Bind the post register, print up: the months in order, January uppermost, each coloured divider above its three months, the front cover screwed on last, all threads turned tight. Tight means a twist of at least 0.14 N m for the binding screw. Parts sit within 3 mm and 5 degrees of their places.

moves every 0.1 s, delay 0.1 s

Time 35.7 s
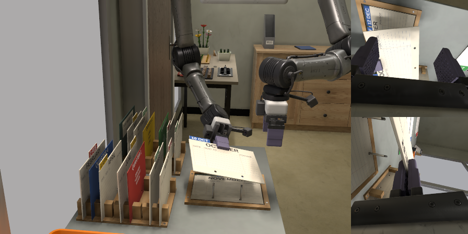C519 R537621509505522403524405480002e510569620 L567601488500600500489500401094e632552537

R509518515499513486500
R505514512499513488500
R502507507499508493500
R501502502
hold
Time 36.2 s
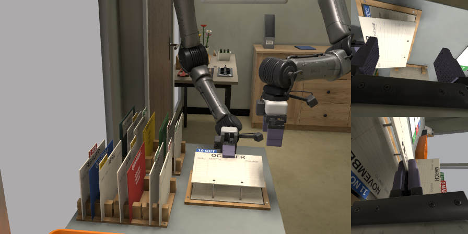C519 R542630516488520403498402480002e517569617 L567601488500600500488500401094e632552537

R500500500500500500500
hold
R500502499
R500506499
R500510499
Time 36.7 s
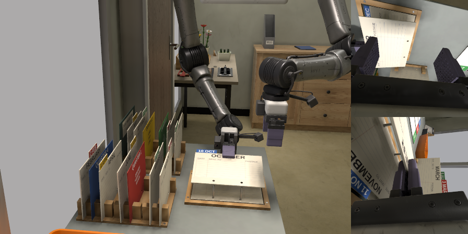C519 R542631516488521403497402480002e517569616 L567601488500600500489500401094e632552537

R500513499
R500517499501500500500
R500519500
R500516500501500500500
R500512499501500500500
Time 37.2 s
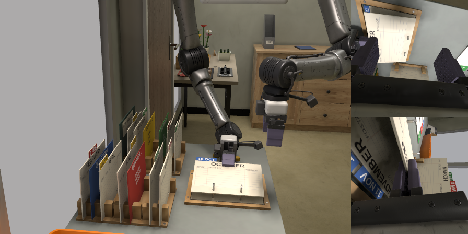C519 R542638516488521403498402479002e517570608 L567601488500600500489500401094e632552537

R500507500
hold
hold
hold
R500500500500500500523
hold
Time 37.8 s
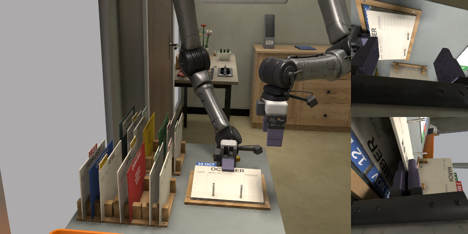C519 R542642516488522403497402478002e517570605 L567601488500600500489500401094e632552537

hold
hold
hold
hold
R501500504500500500514
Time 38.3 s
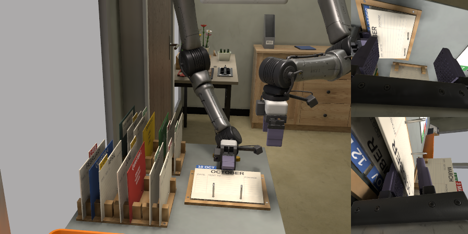C519 R542642516488522403497402478025e517570605 L567601488500600500489500401094e632552537

R501500511
R502500520
R503498527
R504497525501498501500
R503496515503494502500
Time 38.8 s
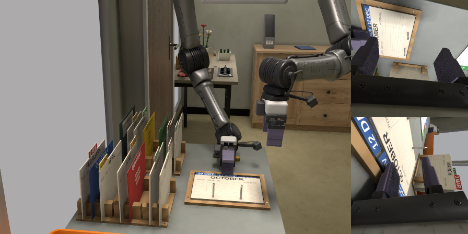C519 R543641525488523403498403478039e517569612 L567601488500600500488500401094e632552537

R501495501505490503474
R500495491506487505500
R499493484507486506500
R496490478507485507500
R494488474507484508500
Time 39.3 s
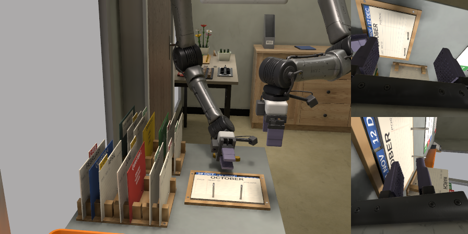C519 R543638522506533406512406468020e511569620 L567601488500600500489500401094e632552537

R492487470507484509500
R491485468506484509500
R490483467506485510500
R486482468506486511500
R484481470506486512500
